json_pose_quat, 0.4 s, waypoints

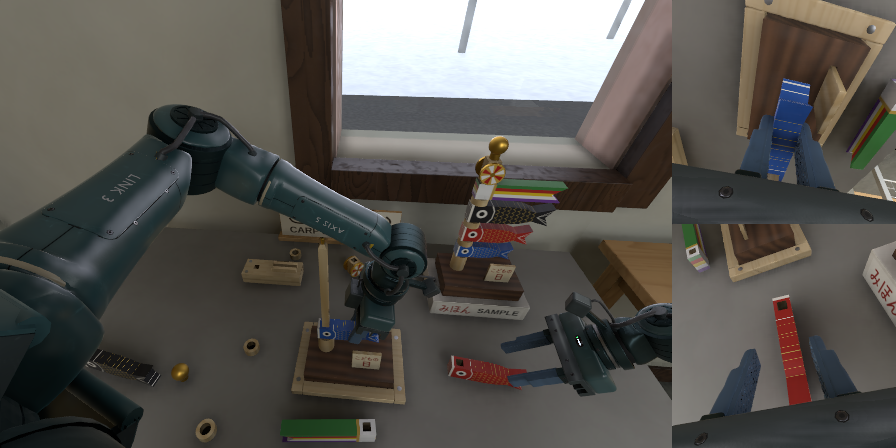R 477 -122 72, -18 71 -68, 97 24 0, 48. L 407 142 93, -10 26 -96, -93 -36 0, 21. Base. Camera 106 37 595, 70 34 -63, 43 -90 0
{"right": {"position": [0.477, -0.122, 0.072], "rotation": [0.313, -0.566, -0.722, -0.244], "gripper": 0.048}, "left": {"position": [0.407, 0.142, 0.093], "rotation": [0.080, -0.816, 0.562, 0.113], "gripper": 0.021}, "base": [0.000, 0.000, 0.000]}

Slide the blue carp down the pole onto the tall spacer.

{"left": {"rotation": [0.079, -0.816, 0.562, 0.113], "gripper": 0.037}}
